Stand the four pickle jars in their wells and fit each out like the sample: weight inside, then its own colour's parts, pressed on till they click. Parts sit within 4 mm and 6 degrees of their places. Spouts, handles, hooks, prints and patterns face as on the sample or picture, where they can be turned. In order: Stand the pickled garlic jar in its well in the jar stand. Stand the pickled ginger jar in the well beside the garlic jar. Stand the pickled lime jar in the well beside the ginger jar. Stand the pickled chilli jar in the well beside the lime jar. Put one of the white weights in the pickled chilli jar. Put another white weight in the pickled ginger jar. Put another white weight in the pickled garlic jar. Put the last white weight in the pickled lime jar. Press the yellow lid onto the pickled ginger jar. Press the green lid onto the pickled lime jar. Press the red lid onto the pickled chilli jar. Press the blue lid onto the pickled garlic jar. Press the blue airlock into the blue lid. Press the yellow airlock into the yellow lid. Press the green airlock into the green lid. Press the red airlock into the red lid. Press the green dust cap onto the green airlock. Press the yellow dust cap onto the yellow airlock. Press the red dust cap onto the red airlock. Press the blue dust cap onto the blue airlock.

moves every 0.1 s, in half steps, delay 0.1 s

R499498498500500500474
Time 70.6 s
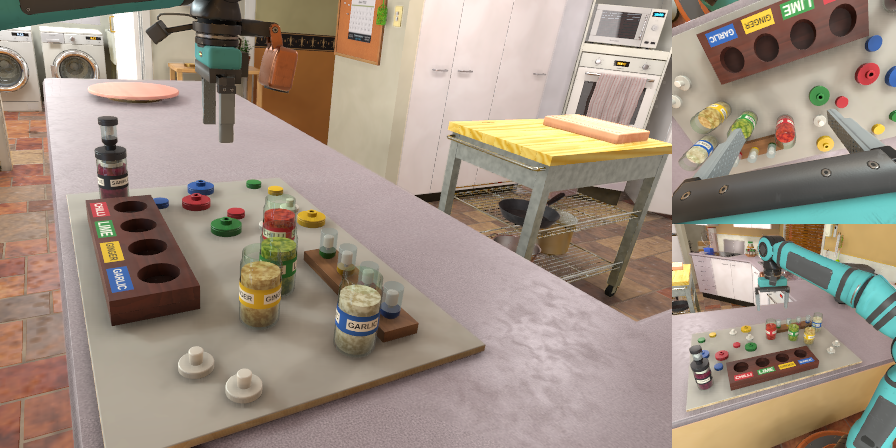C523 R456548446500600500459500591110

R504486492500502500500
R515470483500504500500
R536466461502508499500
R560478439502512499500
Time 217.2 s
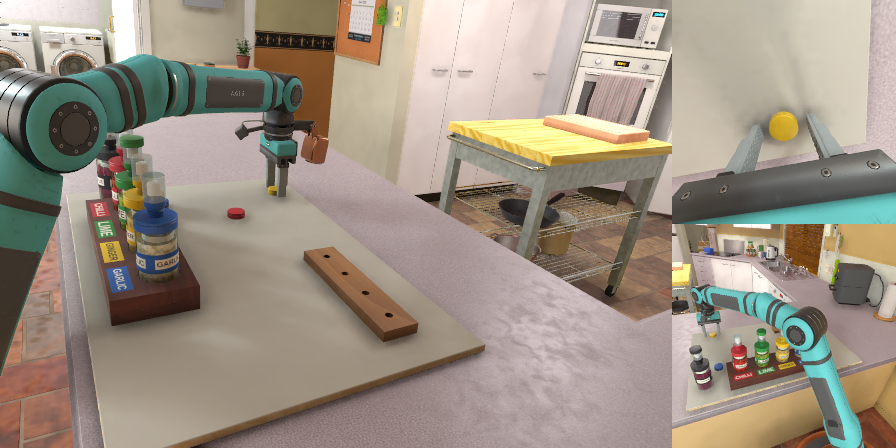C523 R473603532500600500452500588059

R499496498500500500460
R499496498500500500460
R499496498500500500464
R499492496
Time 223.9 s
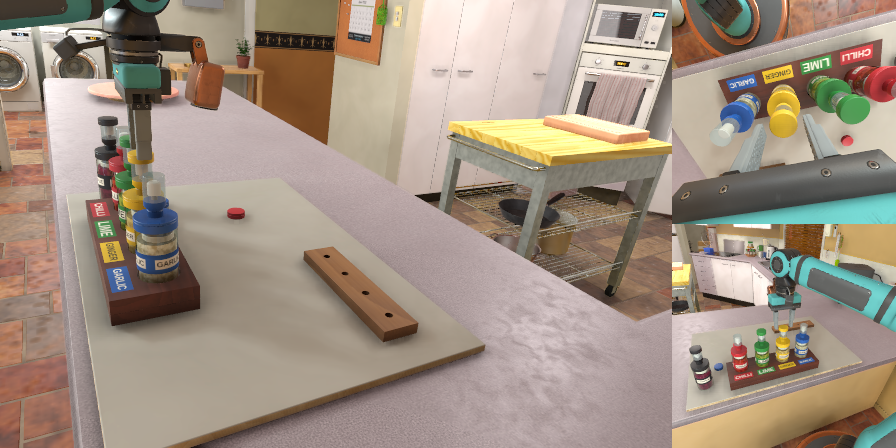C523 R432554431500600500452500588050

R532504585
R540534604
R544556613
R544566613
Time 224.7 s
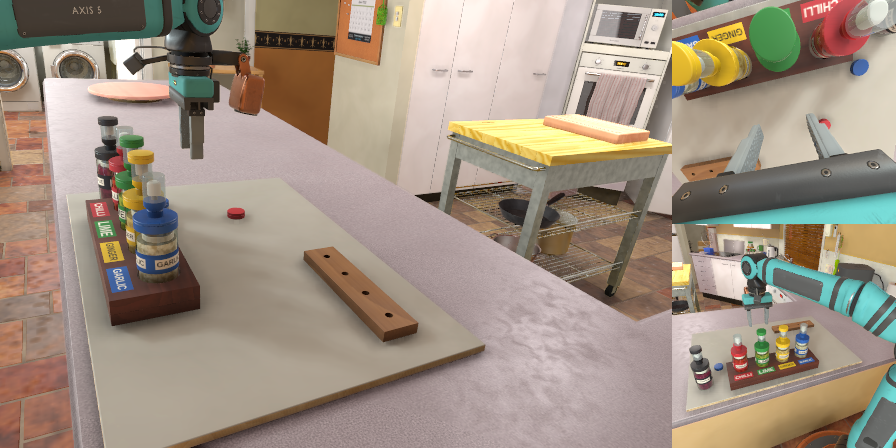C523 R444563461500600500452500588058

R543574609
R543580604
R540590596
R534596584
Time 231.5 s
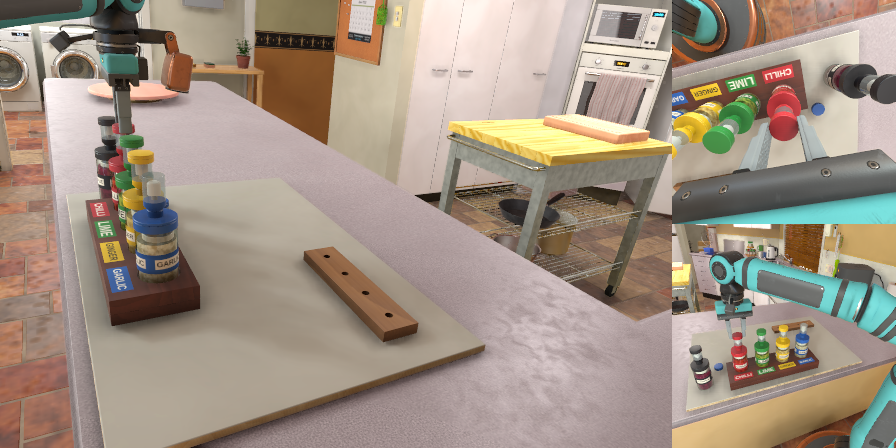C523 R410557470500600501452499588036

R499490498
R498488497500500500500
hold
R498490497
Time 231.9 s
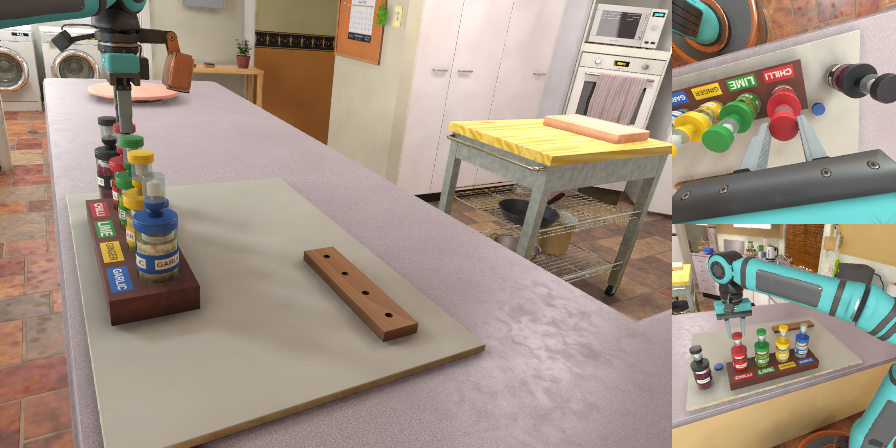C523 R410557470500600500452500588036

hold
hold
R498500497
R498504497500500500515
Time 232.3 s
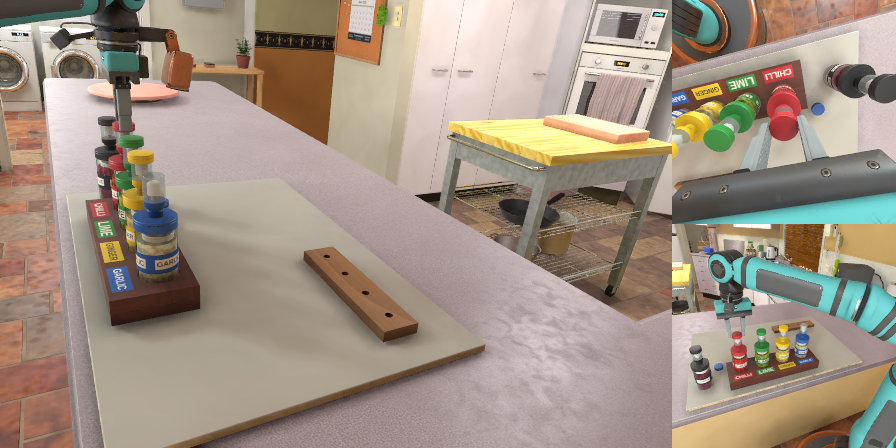C523 R410556470500600500452500588036

hold
hold
hold
R499494498
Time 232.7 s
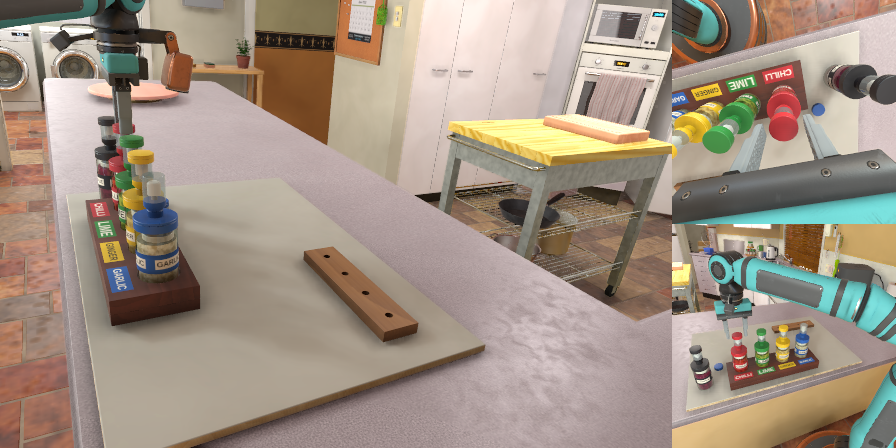C523 R410557470500600500452500588051

R499472498
R501450504500498500500
R504448531500490500500
R510468561500480500508
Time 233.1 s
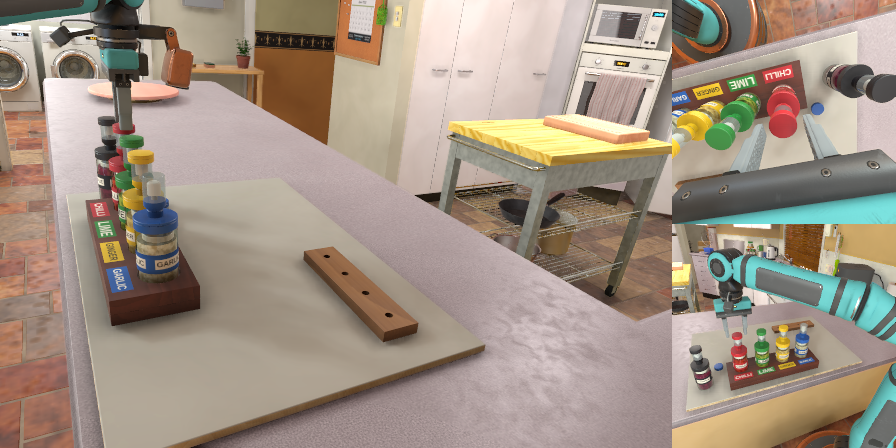C523 R410554470500600500452500588051

R516506593500470500500
R519540608500464500500
R518572607500466500500
R515596592500470500500
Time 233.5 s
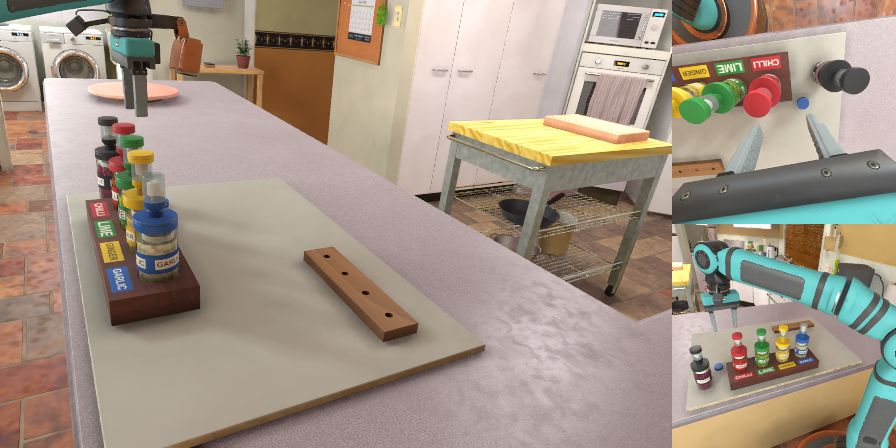C523 R412552483500600500440500580059

R511616565502478499500
R507630541502486499500
R504638519
R500636507
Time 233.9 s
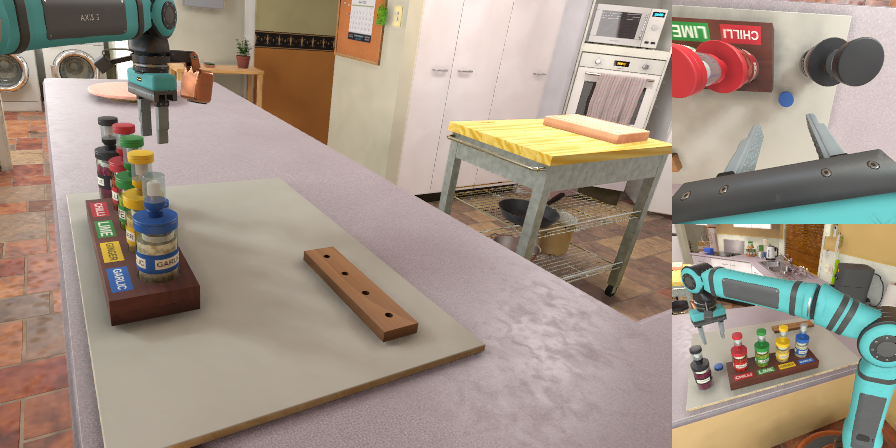C523 R415570496500600499429501571059

R500620500
R498596497
R499560496
hold
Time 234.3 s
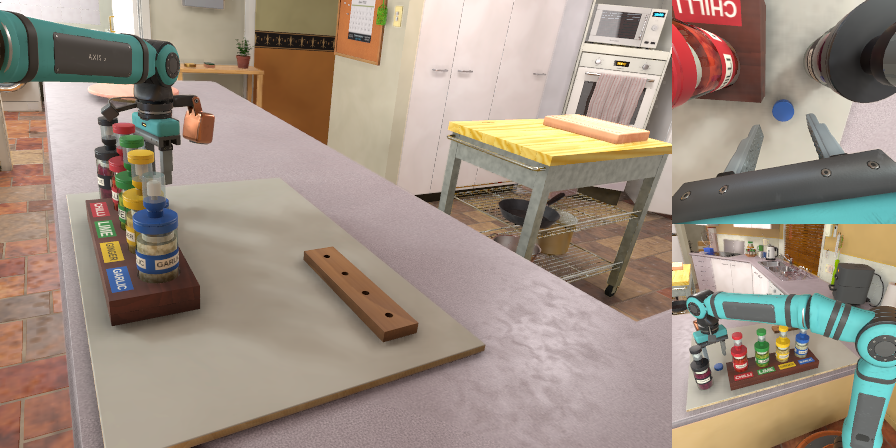C523 R415591497500600500429500570059

hold
hold
hold
hold
R498524497
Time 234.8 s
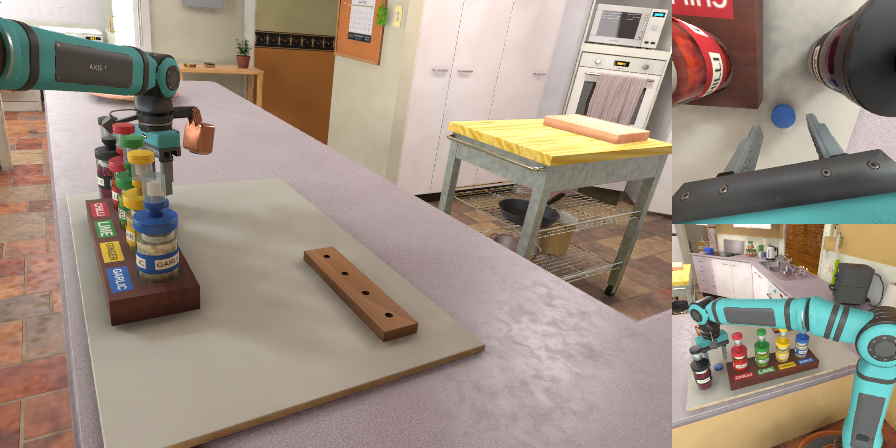C523 R415595497500600500429500570059

R499546496
R499552496
R501536497
hold
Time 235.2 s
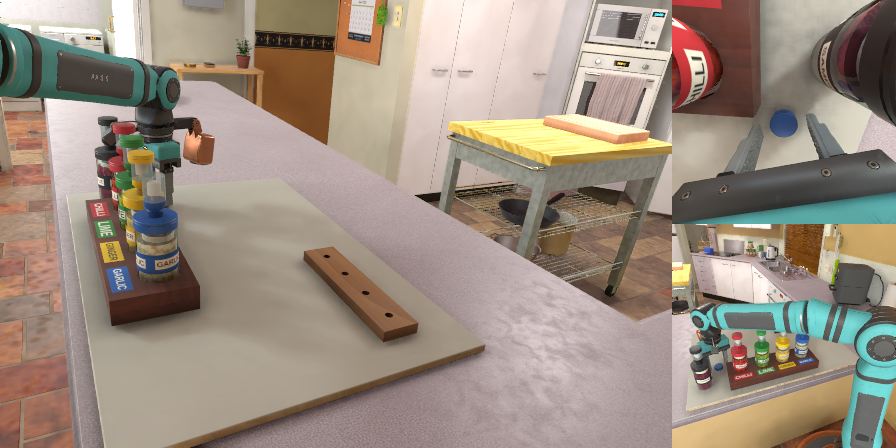C523 R415602497500600500429500570059

R499504498
hold
R498498497500498500460
R498498497500498500460
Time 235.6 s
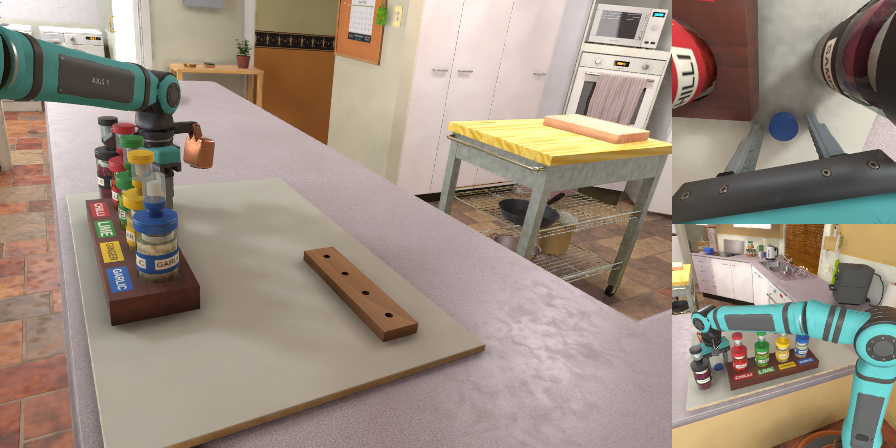C523 R415603497500600500429500570059

R499498496500500500460
R501498497501500502464
R501492497
R501470497500502500500
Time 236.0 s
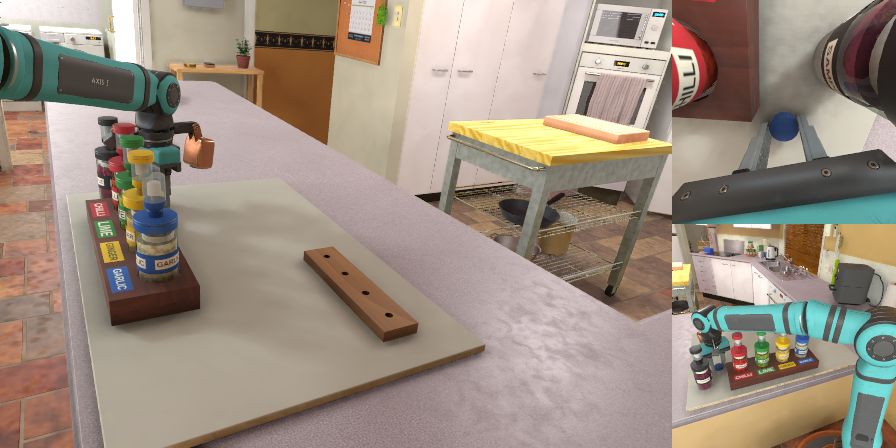C523 R415603497500600500428500570036

R501440494
R510408486500506500500
R522386475500508500500
R541386454500510500500
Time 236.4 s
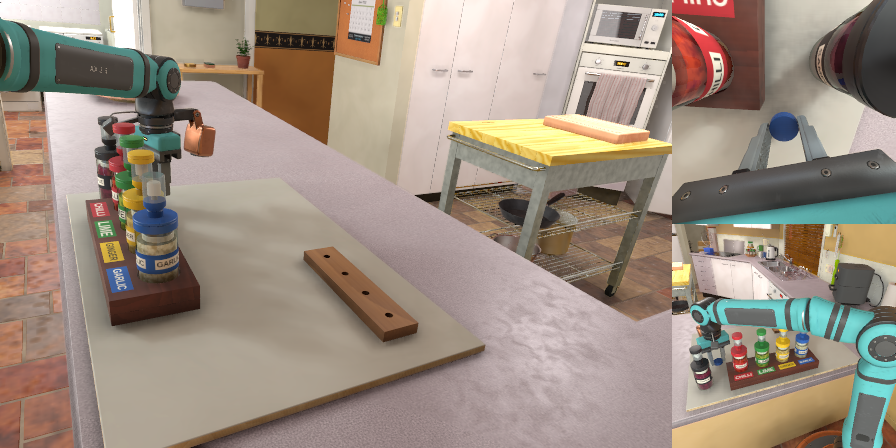C523 R416594496500600500430500571036

R557394439500510500500
R571412424502510499500
R580426415504508495500
R586440409504508492500
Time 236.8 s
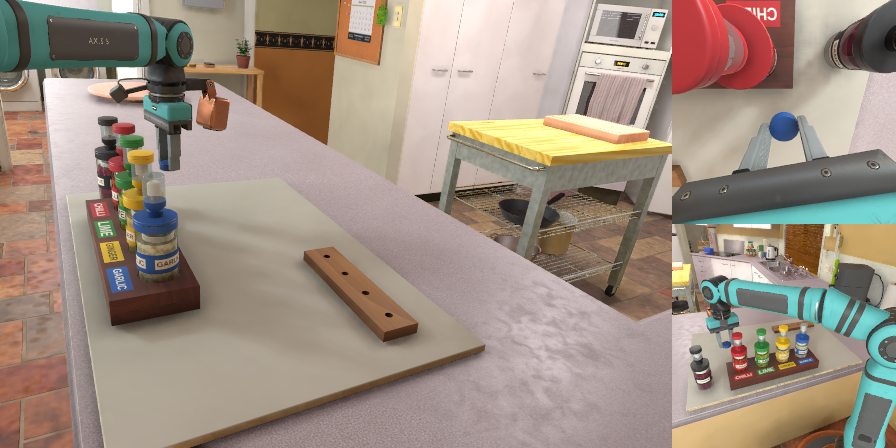C523 R425577487500600501434499575036

R587446404506510491500
R582448397506510491500
R574446393508510490500
R561446385506510488500
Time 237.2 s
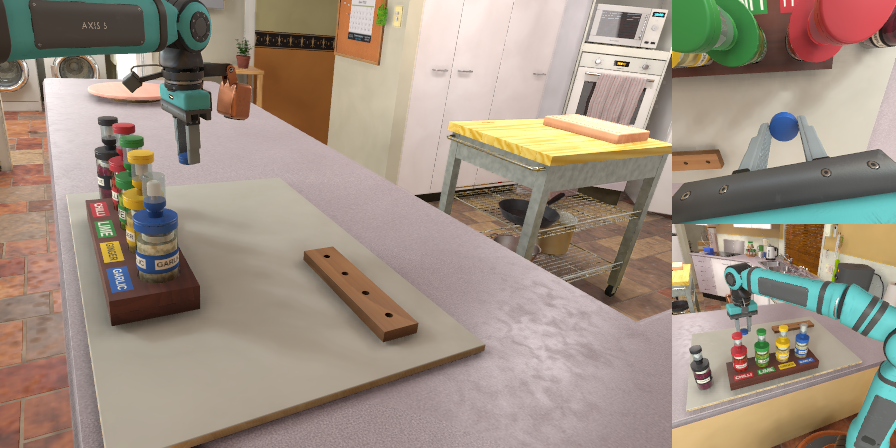C523 R439568471504600504438499578036

R549444381506510488500
R533446375505510489500
R519446373505510489500
R503448371505510489500
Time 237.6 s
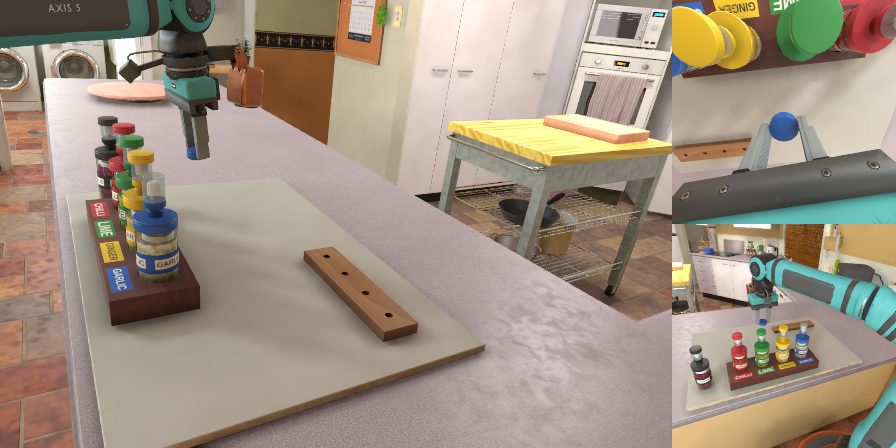C523 R447560452510599508442499582036

R491446370505510489500
R481450370506508491500
R475454372506508491500
R473462373506508491500
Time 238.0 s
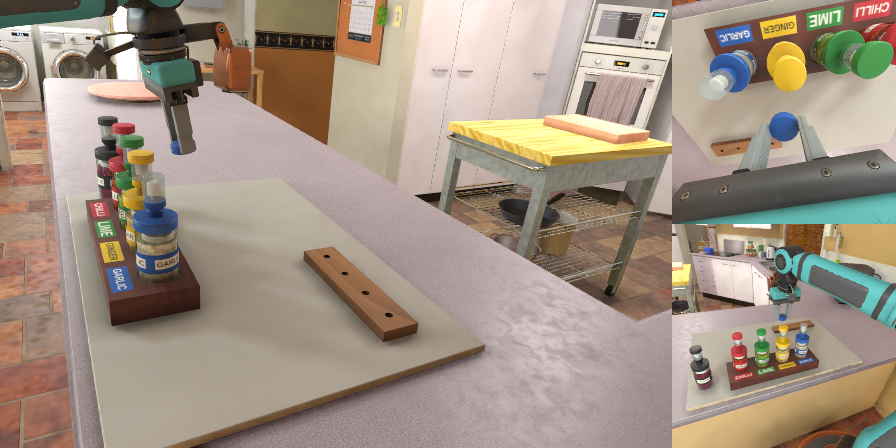C523 R446552431516598510447500585036

R473476380503510491500
R477500404
R484520431501506497500
R491524462499504498500
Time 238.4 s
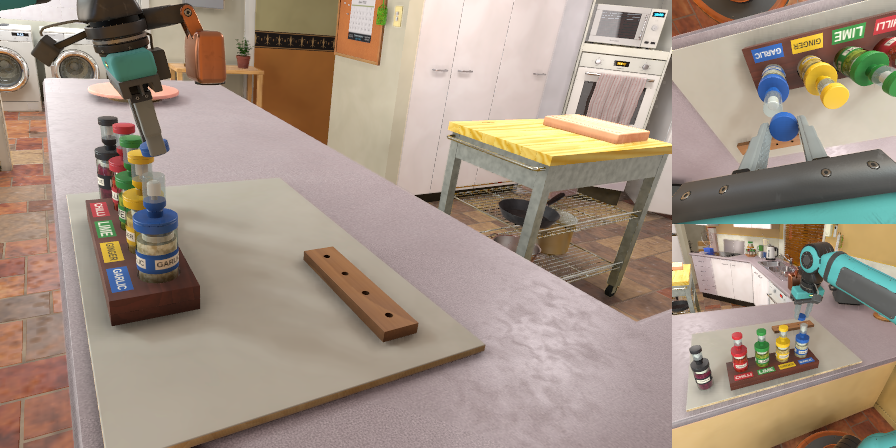C523 R442549413520597512451500587036

hold
hold
R497500499500500500500
hold
R497498499
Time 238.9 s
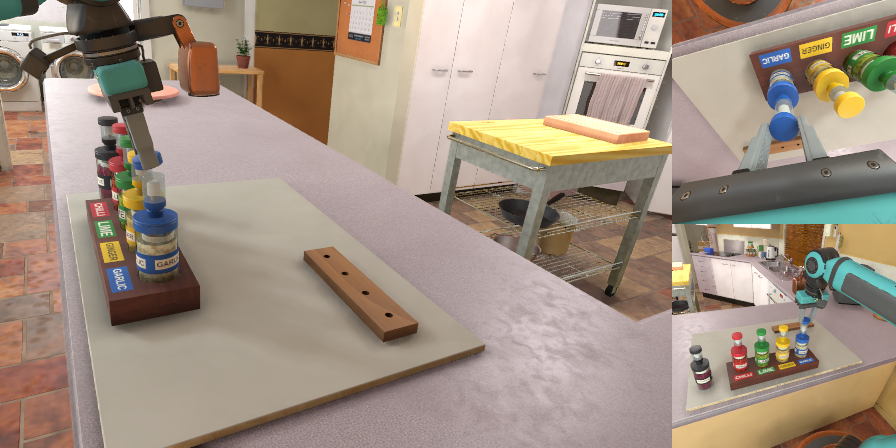C523 R441551410521597511452500588036

R498502501
R499512503
R499518503
R502518503
R505512504
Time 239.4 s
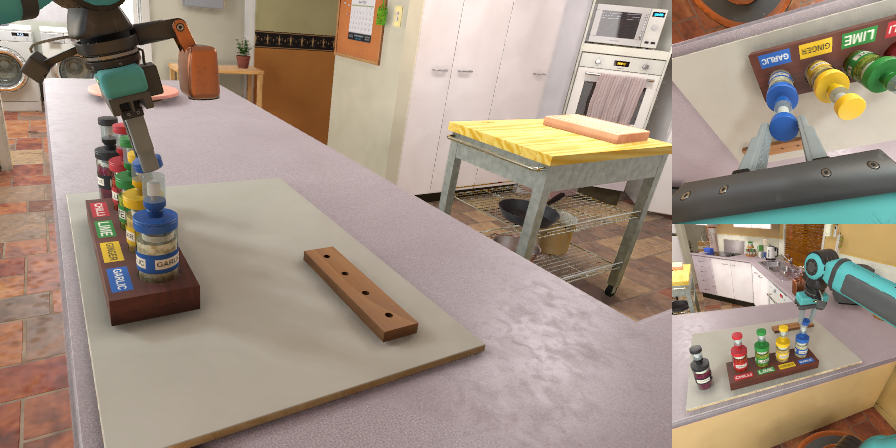C523 R441553410521597511452500588036

R507508503
R505506504497500507500
R501504502490500517500
R498506501485500527500
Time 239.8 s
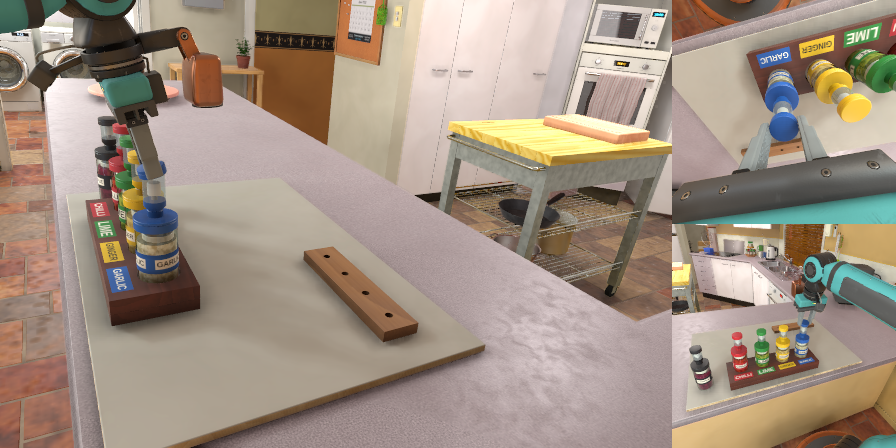C523 R442555410520597511452500588036

R497508499481500535500
R497512499483500531500
R497520499
R499524498
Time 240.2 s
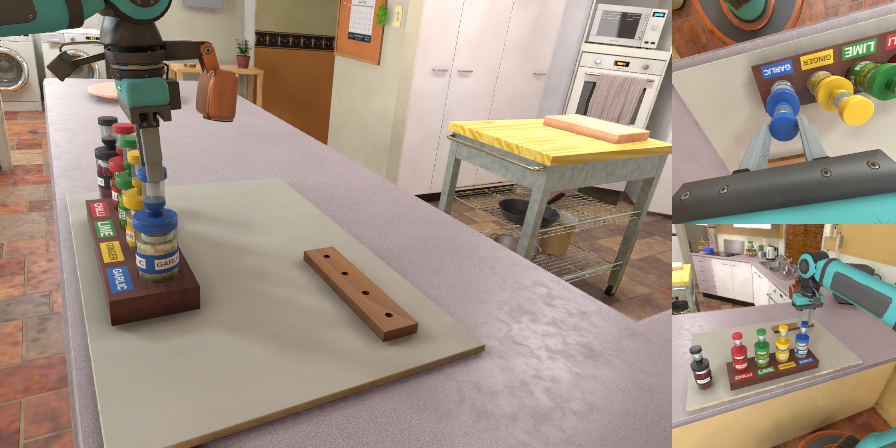C523 R442556411504600502452500588036

R496530498
R497534499
hold
R498522501
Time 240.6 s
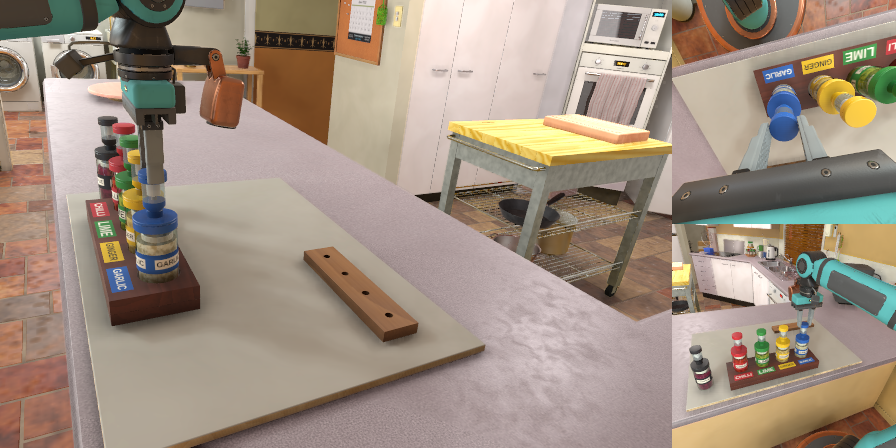C523 R442557410501600501452500588036

R498502501
R497492499
R497490499
hold
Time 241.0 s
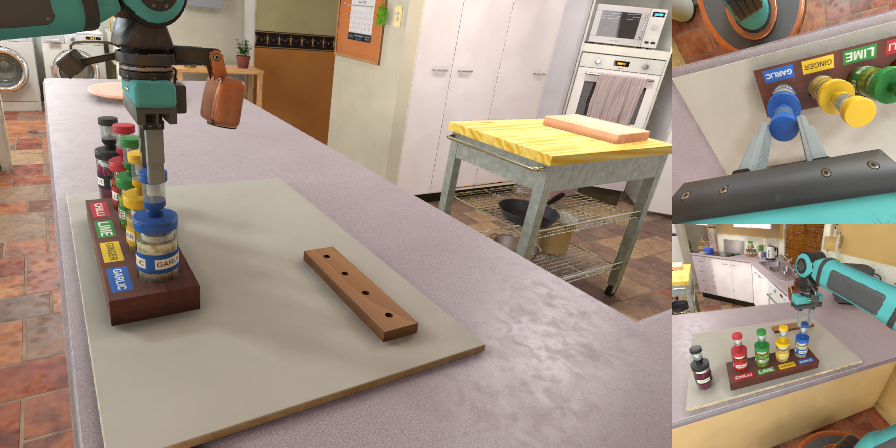C523 R442557411500600500452500588036

hold
hold
hold
R497498499
